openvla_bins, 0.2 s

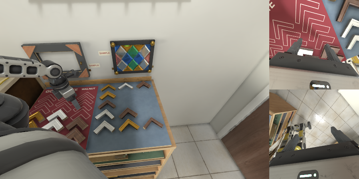R 440 208 47, 0 73 68, 82 39 -42, 110. L -317 68 595, 4 70 71, 76 44 -48, 78. Base. Head 35 43. Camera 544, 0 -73 -68

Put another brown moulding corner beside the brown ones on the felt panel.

128 128 128 128 128 128 255 161 116 142 134 132 123 184 128 128 128 128 128
